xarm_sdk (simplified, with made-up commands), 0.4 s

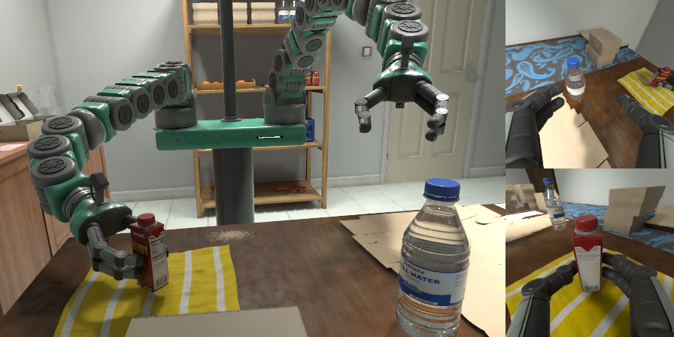R 987 -126 62, 60 74 -29, 78 -63 0, 28, tips 0 -22 145, 12 22 147, -12 23 146. L 934 256 230, 78 -38 -50, -44 -90 0, 76, tips 0 47 145, 12 -46 147, -12 -46 147. Camera 1454 5 316, -96 5 -27, 6 100 -3
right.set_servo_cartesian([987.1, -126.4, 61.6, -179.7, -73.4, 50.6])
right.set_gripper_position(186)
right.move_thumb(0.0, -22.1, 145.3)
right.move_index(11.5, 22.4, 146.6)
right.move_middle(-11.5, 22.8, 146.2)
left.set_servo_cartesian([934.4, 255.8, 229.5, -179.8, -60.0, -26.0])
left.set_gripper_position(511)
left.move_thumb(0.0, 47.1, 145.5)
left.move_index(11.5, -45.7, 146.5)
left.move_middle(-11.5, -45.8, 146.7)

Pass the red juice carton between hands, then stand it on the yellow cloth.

right.set_servo_cartesian([988.1, -126.8, 54.9, -179.4, -73.4, 50.2])
right.set_gripper_position(86)
right.move_thumb(0.0, -11.6, 142.1)
right.move_index(11.5, 14.0, 144.5)
right.move_middle(-11.5, 15.4, 143.8)
left.set_servo_cartesian([934.2, 255.1, 228.8, -179.9, -60.0, -25.9])
left.set_gripper_position(514)
left.move_thumb(0.0, 46.8, 145.2)
left.move_index(11.5, -46.1, 146.5)
left.move_middle(-11.5, -45.5, 146.3)
